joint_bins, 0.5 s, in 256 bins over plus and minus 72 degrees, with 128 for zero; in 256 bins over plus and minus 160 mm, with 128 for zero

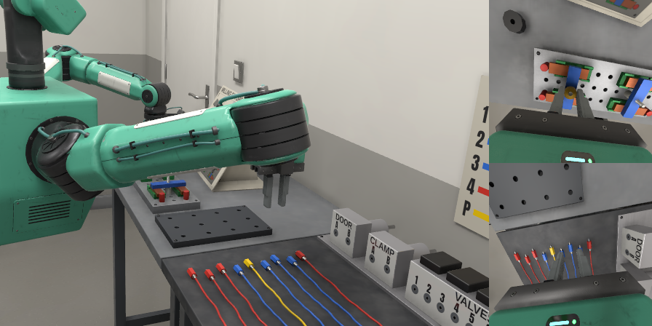R joints 130 61 -125 118 -73 83 -28, 492 -320 134, 0 0 -100, 98 -20 0, 26. L joints 111 55 -111 123 98 -81 53, 477 247 74, 0 0 -100, -20 -98 0, 24. Torso joints 600. Base. Camera -220 -1151 549, 57 77 -29, 81 -58 6

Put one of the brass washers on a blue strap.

128 128 128 128 128 128 128 59 127 128 127 128 126 129 128 30 128 128 128 128
